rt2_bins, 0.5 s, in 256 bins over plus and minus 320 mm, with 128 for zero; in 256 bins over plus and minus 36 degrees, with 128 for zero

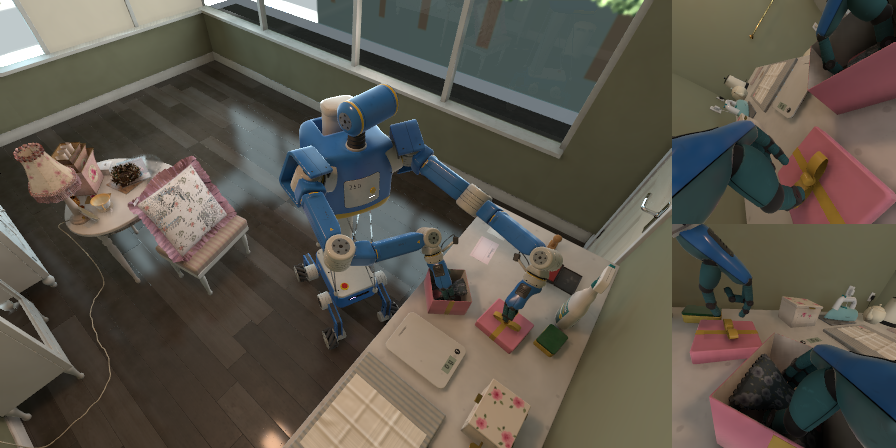R 596 128 906, 21 39 -90, 89 -46 0, 34, tips 15 21 124, 21 69 125, 4 71 125. L 770 235 946, 20 6 -98, -28 96 0, 22, tips 15 -21 125, 15 -72 125, 6 -44 75. Base. Camera 1032 -515 2028, -60 27 -75, 41 91 0

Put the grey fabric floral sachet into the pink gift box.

0 128 128 128 128 128 128 199 128 126 128 128 130 128 128 128 128 128 128 128 128 128 128 197 128 128 128 128 128 128 128 128 128 128 128 128
